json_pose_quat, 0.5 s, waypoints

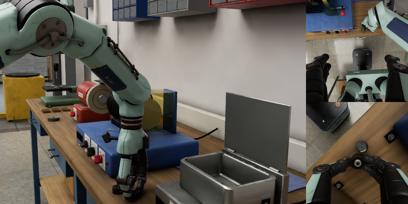R 675 -1 26, 0 0 -100, 71 71 0, 31, tips 0 -27 176, 15 27 177, -15 27 178. L 521 108 454, 0 0 -100, 0 -100 0, 152, tips 0 92 177, 15 -91 178, -15 -91 178. Camera 325 -810 433, 45 88 -18, 89 -45 1
{"right": {"position": [0.675, -0.001, 0.026], "rotation": [0.001, -0.383, -0.924, 0.001], "gripper": 0.031, "thumb": [0.000, -0.027, 0.176], "index": [0.015, 0.027, 0.177], "middle": [-0.015, 0.027, 0.178]}, "left": {"position": [0.521, 0.108, 0.454], "rotation": [0.000, 1.000, 0.000, 0.000], "gripper": 0.152, "thumb": [0.000, 0.092, 0.177], "index": [0.015, -0.091, 0.178], "middle": [-0.015, -0.091, 0.178]}}

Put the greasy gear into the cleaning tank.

{"right": {"position": [0.680, -0.013, 0.187], "rotation": [-0.039, -0.294, -0.955, -0.012], "gripper": 0.017, "thumb": [0.000, -0.013, 0.172], "index": [0.015, 0.016, 0.175], "middle": [-0.015, 0.016, 0.175]}}
